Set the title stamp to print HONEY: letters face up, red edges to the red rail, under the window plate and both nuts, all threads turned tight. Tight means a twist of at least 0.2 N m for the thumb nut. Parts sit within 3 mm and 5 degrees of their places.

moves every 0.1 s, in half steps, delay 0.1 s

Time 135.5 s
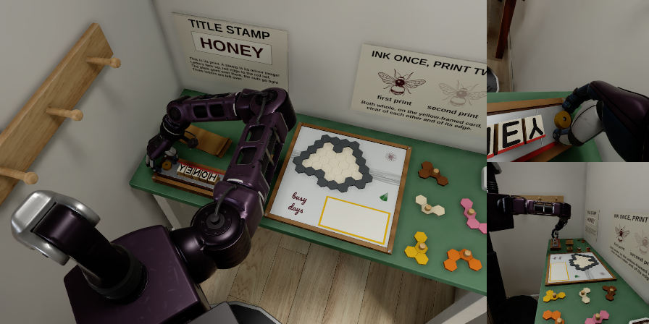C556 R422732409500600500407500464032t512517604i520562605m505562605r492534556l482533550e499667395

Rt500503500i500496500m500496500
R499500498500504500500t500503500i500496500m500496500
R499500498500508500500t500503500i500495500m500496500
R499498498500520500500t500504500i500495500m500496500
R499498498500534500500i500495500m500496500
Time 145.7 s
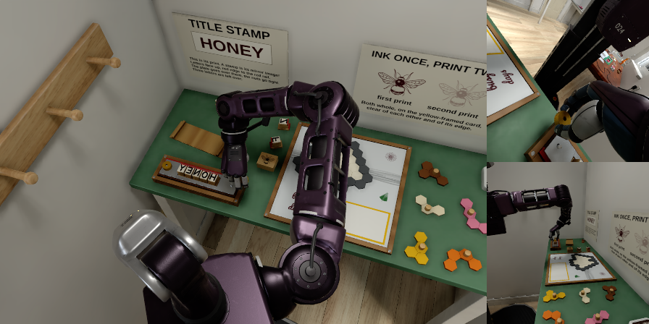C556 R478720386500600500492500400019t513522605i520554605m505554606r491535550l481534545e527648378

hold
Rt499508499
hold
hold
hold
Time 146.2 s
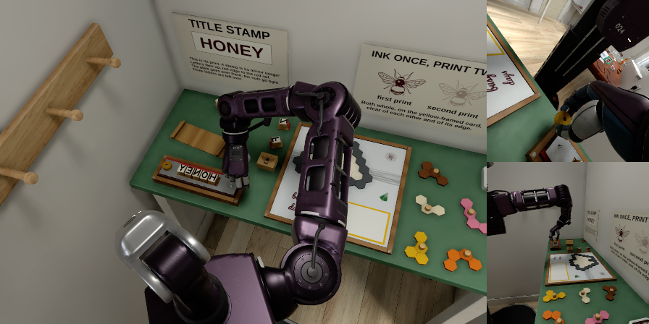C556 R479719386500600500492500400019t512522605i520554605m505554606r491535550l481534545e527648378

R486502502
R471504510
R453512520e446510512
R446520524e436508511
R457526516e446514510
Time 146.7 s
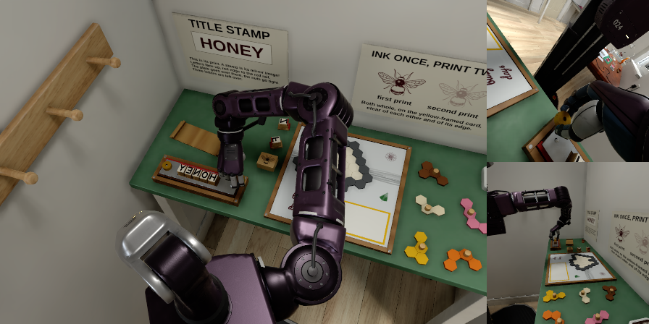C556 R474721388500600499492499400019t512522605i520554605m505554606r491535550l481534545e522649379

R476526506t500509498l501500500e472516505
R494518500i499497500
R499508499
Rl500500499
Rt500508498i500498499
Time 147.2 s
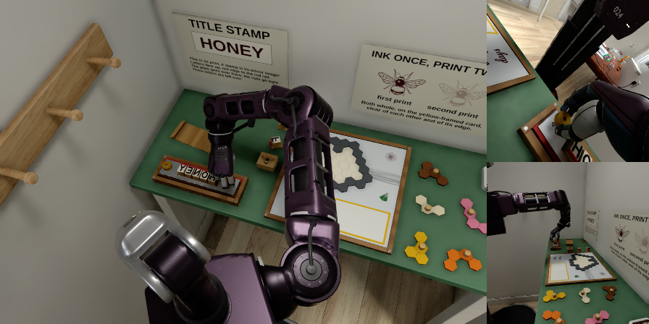C556 R469726390500600499492499400019t512522605i519554605m505554606r491535550l482534545e515652381

R499498499501500499500
Rl501500501
R500498497
R500502497
R500510497
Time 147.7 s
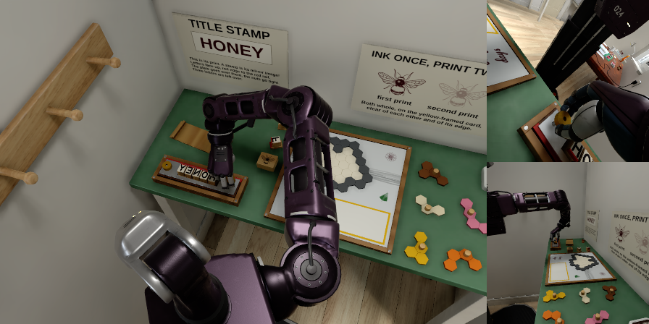C556 R468726390500600500492500400019t512522605i520554605m505554606r491535550l482534545e515652381

R499516499
R499518499
R500514500
R501510501
R501506499
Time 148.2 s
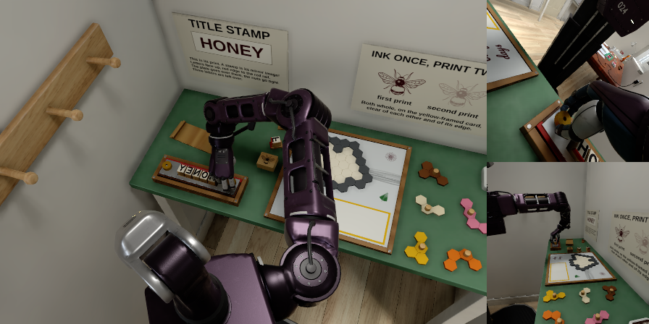C556 R469729391500600500492500400019t512522605i520554605m505554606r491535550l482534545e514654381

R502502496
R500500492
R497500491
R495500494
R492500497
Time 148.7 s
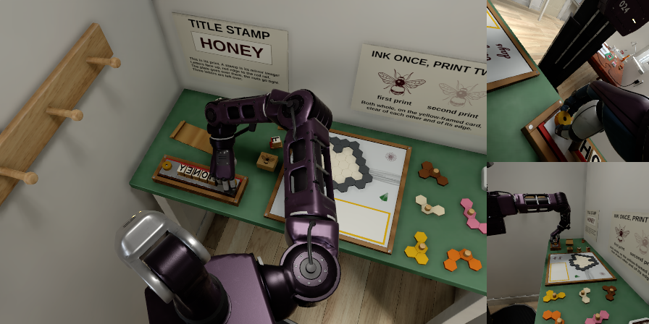C556 R469730390500600500492500400019t512522605i520554605m505554605r491535550l482534545e515655381

R493500501
R496500504t500509498
R500502506t500508498
R504500502
R504500499
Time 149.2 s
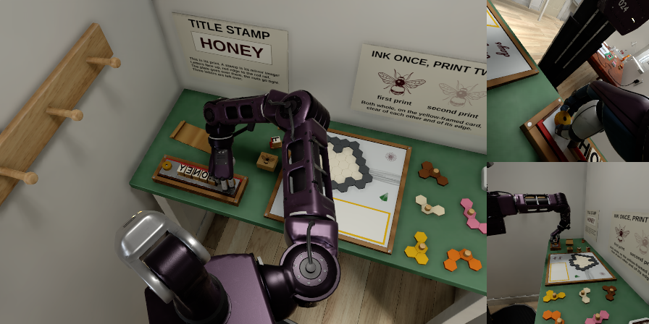C556 R468730391500600500492500400019t512522605i520554605m505554606r491535550l482534545e514655381

R502500496
R497502494
R497504494
R499504496
hold
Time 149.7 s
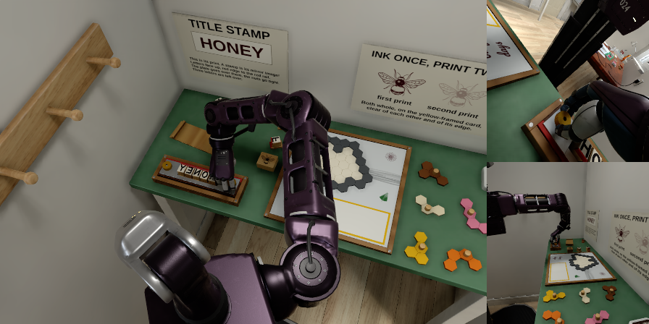C556 R469731391500600500492500400019t512522605i520554605m505554606r491535550l482534545e514656381

hold
R500498497500512500500t501510498e507494499
R500498497500528500500t501511498i499497500l500500499
R500500497500564500500t501512497m500494498r500501499e555508495
R500500497500596500500t502512497r500501498l500500498e598526485
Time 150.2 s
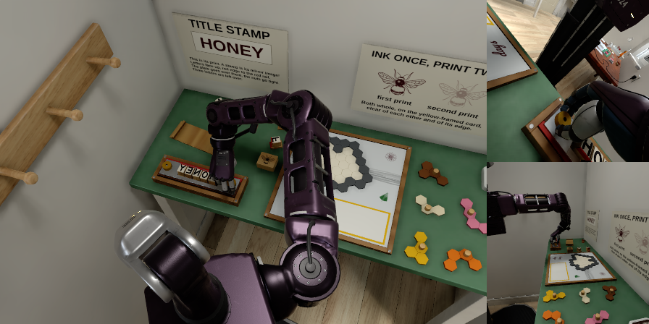C556 R469731391500600500484500401019t511522605i520553605m505554606r491535550l482534545e516655381

R500500497500618500500t502511497
R499500499500622500500t503511497l500501499e610514468
R499500499501622501500i500496499
R497498500501616501500m500492498r500501499
R499498499501588501500
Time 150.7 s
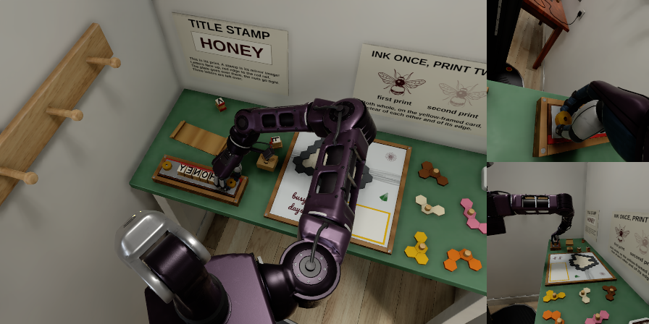C556 R468731391501600500413501451018t511523604i519554605m505555606r491536548l482535543e538658375

R499498499500554503500
R499500499500534500500e493460498
R499500499500530500500
R499500499501528499500t501508499i499497499m500494498
R499500499501528499500r500499501e474456502
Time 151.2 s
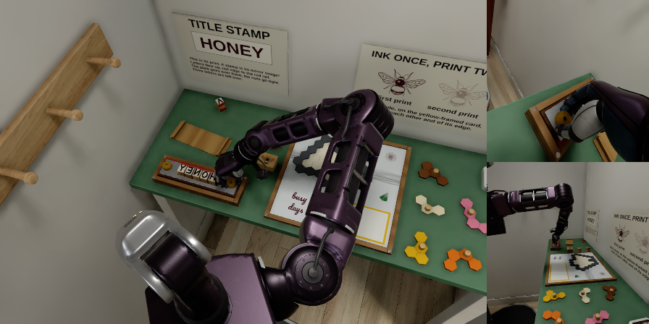C556 R468731391500600500400500500018t512523604i520554605m505554606r491536547l482535543e541648373

R500500497500528500500l501499501e479466501
R500500497499528499500e496486498
R499500493497536500500
R499502496499552499500t502509498m499493497
R500500500500566500500t504511497
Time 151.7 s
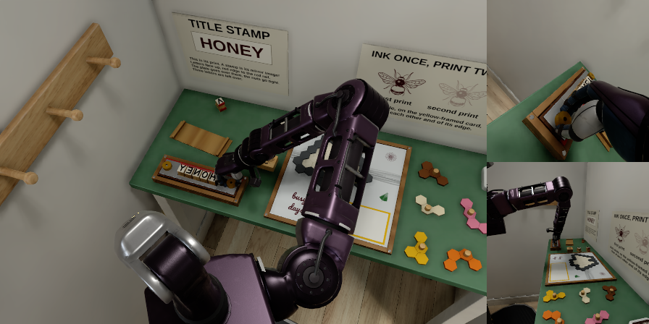C556 R468731390501600499403501524018t511522605i519553605m506554606r492535548l482534544e539644373

R503500503501578499500t504512497i500497499l500501499
R501500501503594500500t503511497i499496499m500492497r500501499
R500500503503612500500t501510497e473552515
R500500503503622500500i499495498e441530531
R499500501500624500500e402496542
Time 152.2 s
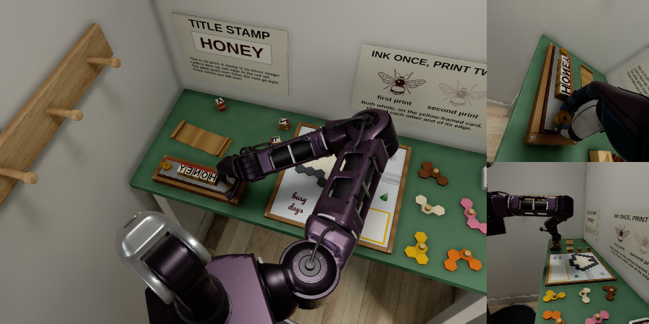C556 R468731391500600499440501580018t514523605i519554605m505554606r492536548l482535543e546662372

R499500499499620499500
R501500499500620497500e326384534
R503498500502620496500e323384513
R503496500502620496500e353420496
R503498500500606497500e393456488
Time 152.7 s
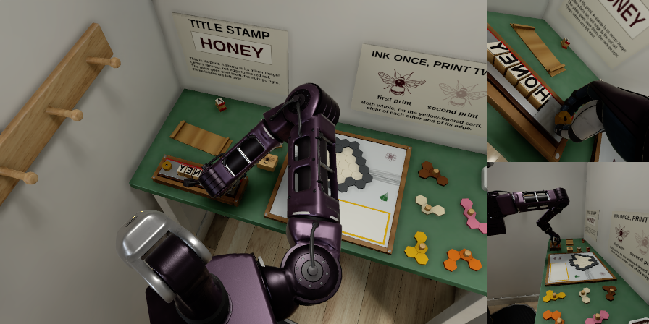C556 R468732391499600500535501594018t513522605i519553604m505554605r492536548l482535543e514647380

R503498497500584497500e421470486
R500498497500550497500t500512497i500497500m500494498r500500499e452482490
R500498497
Rt499511498i500498500m500495498
Rt500509498r500500501
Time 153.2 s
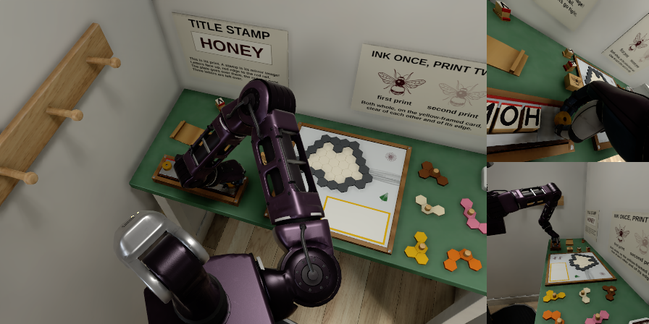C556 R468731391500600500581500558018t512522605i520553605m506554606r492536547l482535543e496641378

R500498497500500500500l500499501
R500498497500496500500t500505499i500499500m500497499
R499496496500488500500t500500499i500499500m500499500r500500499l500501500
R499494496500472500500t500498500i500502500m500502500l500501499
R499496496500452500500t500496500i500504500m500504500
R499496496500424500500t500496500i500506500m500507500r500500501l500499501e523474495
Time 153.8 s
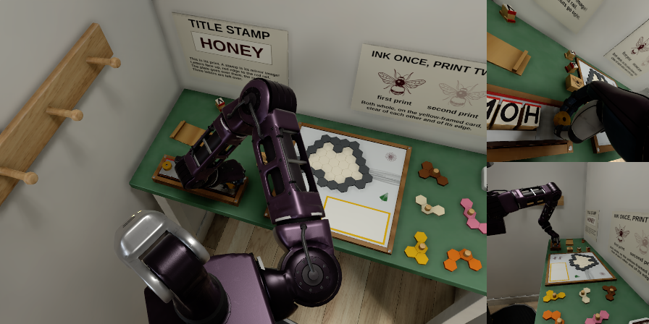C556 R469731391500600500576500565021t513520605i520554605m506554606r492536547l482535543e497640378

R500500497500396500500m500505500r500498503l500499502e555482500
R500500497499378501500t500500499r500498505l501498505e605508506
R499500496499374501500t500501500r500499503l500499503e655544508
R500500497499372501500r500500502l501498503e677566493
R501498499501372501500r500500502l501499502e673572474
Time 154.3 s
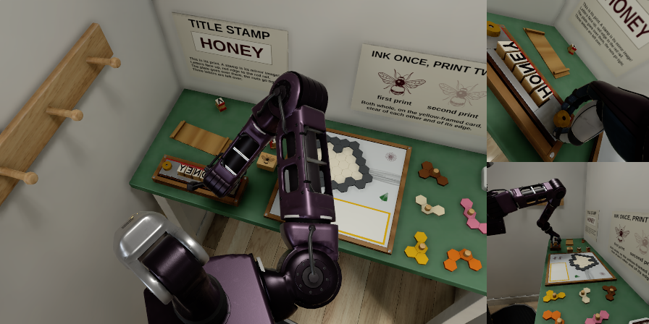C556 R468731391500600499502501600029t513518604i520560605m506560606r492534551l482533547e515640378

R501498499501372501500t500501500l501499502e645558462
R500498500501374501500e592526466
R499498501501392504500r500500502l500500501
R497498503501428504500
R497496503500456503500r500500502
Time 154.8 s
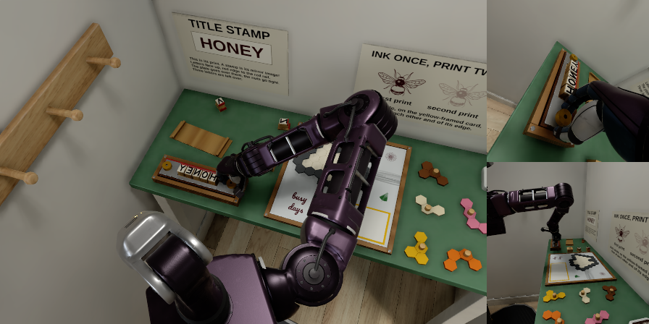C556 R469731390501600500415501553029t513518605i520560605m506560606r492534553l482532549e543648372

R497498500500470500500l500500501e476468504
R500498500500472500500e486484502
R500500500500472500500e496498501
R500500500500472500500e506510500
R497500500500472500500
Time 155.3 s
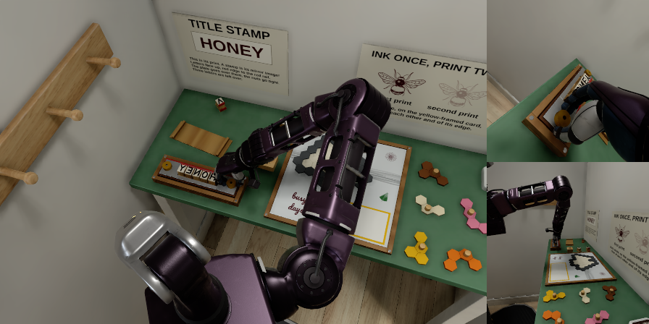C556 R469731391500600500404500527029t513518605i520560605m506560606r492534555l482532550e538642373

R497498497500472500500
R500500497500458500500
R500500497500436500500
R500500497500416500500e494566508
R497498497500398500500
